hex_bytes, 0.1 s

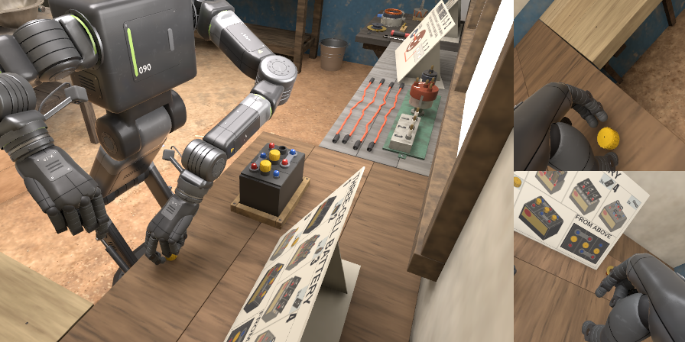R -259 434 422, 0 100 0, 81 0 -59, 20, tips 15 22 124, 15 72 126, 6 44 74, -10 41 66, -21 39 59. L -181 639 552, 0 100 1, 68 0 74, 40, tips 15 -19 124, 24 -74 125, 6 -75 125, -10 -41 66, -21 -39 59. Base. Camera 671, 1 61 80, 100 -2 0

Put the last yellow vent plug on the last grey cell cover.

800800800800800800CA48008008008008008008008008008008008008008008007FF80080780080080094F800800800800800800800800800800800800800800800800800800
